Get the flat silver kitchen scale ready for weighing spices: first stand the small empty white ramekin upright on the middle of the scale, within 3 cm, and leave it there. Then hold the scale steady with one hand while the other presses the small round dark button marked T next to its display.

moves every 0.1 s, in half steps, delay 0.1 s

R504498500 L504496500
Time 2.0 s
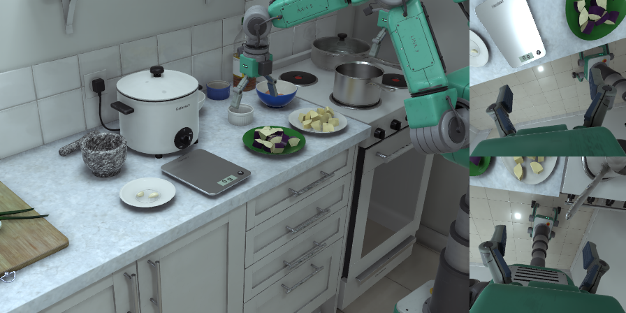C529 R620646687500600500578500563116e705578692 L516658615500600500578500563116e598578607

B500503500
B501509500
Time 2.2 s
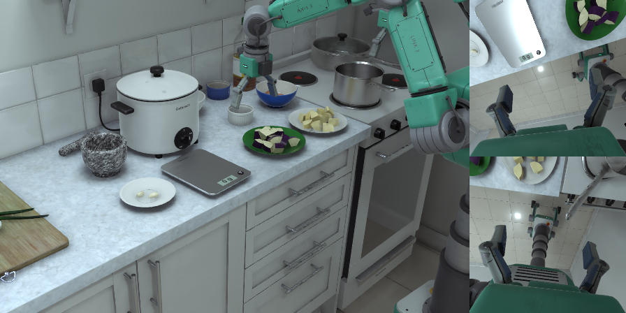C529 R620647687500600500578500563116e704578692 L516658615500600500578500563116e598578607

B502519500
B504530500
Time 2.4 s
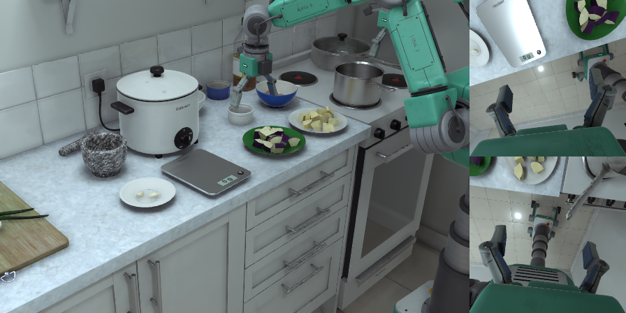C529 R619646686500600500578500563116e702578690 L515657615500600500578500563116e595578605

B505540500
B506548500
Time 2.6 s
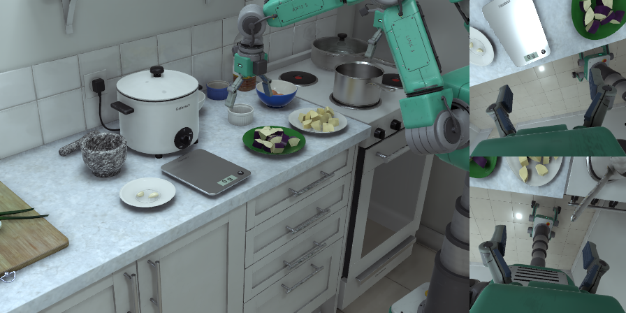C529 R613646683500600500578501563116e695578686 L509657611499600500578501563116e588578601

L490504489 B506554500
B507560500
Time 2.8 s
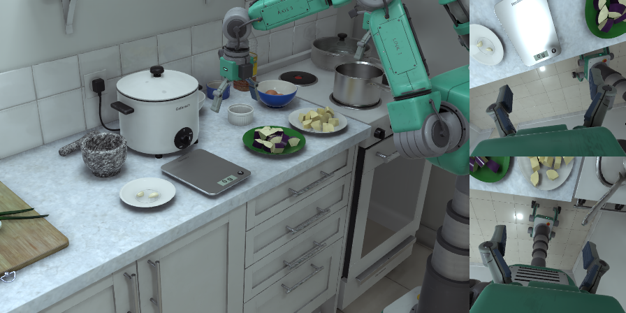C529 R602647676500600500578500563116e685578680 L498658604500600500578500563116e578579595

B508565500
R502496499 B508569500
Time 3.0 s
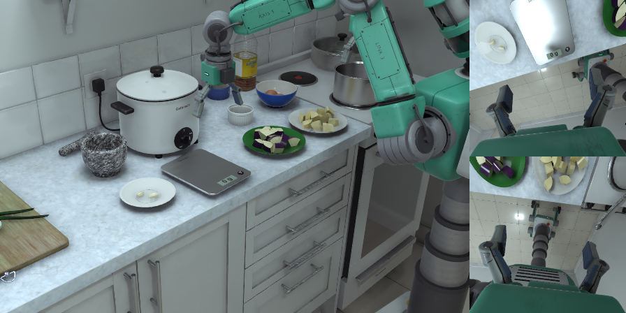C529 R591647668500600500578500563116e674578673 L487658596500600500578500563116e567578588

B508571500
B508572500
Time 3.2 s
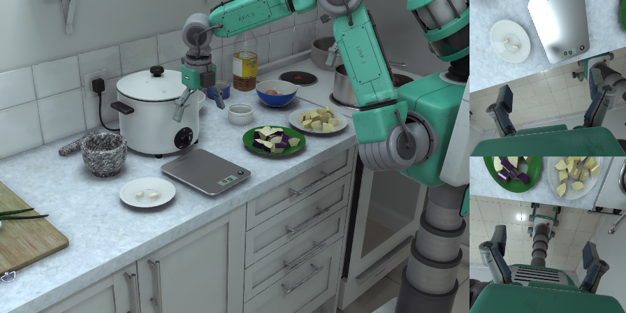C529 R578647661500600500578500563116e662578665 L474658589500600500578500563116e555578580

B509572500
B509571500
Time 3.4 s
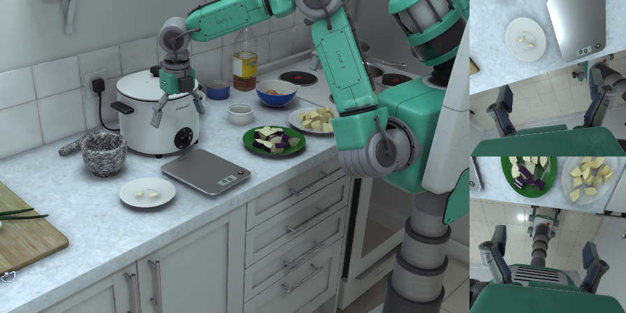C529 R565646652500600500578500563116e649578657 L461658581500600500578500563116e542578572

B508567500
B507563500
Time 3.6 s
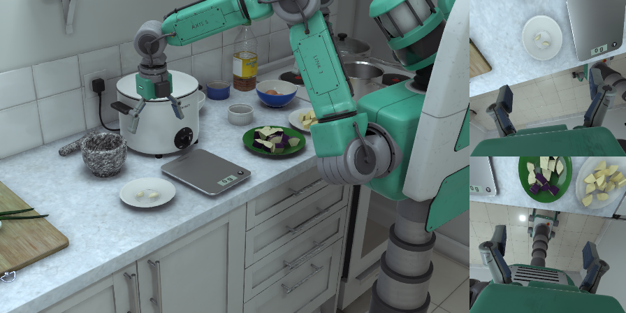C529 R552646645501600500578499563116e637578650 L449658573500600500578500563116e530578565

B507557500
B506550500
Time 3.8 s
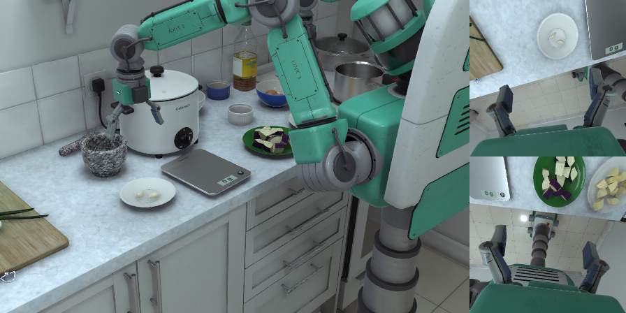C529 R542646638501600500578499563116e627578643 L438659566500600500578499563116e521578558

B505542500
B504533500
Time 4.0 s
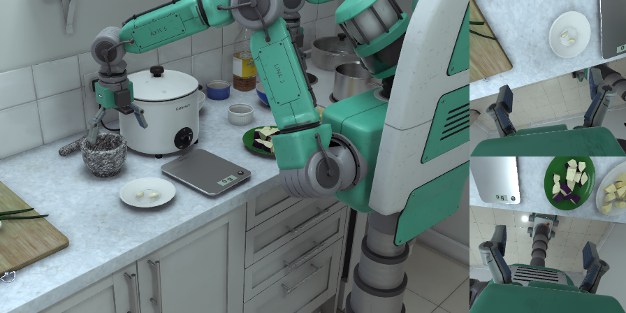C529 R534646633501600500578499563116e620578639 L430659561500600500578500563116e513578554

B503524500
B502514500
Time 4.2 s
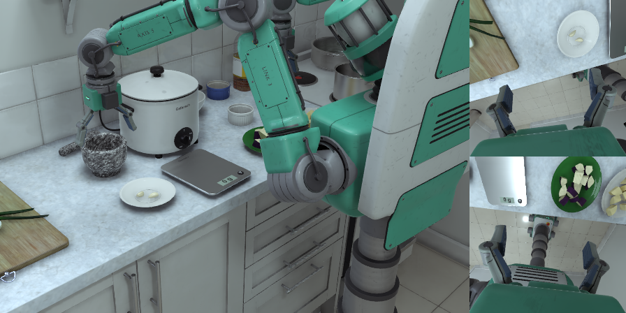C529 R530646630501600500578499563116e616578636 L426658559500600500578500563116e509578551

hold
hold
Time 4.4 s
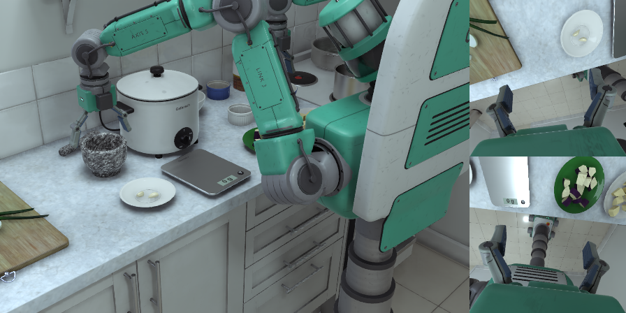C529 R529646630501600500578499563116e615578636 L425658558500600500578500563116e508578551

hold
hold
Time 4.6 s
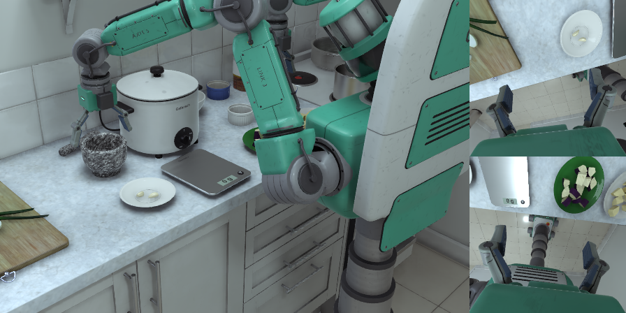C529 R530646631500600500578500563116e615578636 L426658559500600500578500563116e508578551

hold
hold
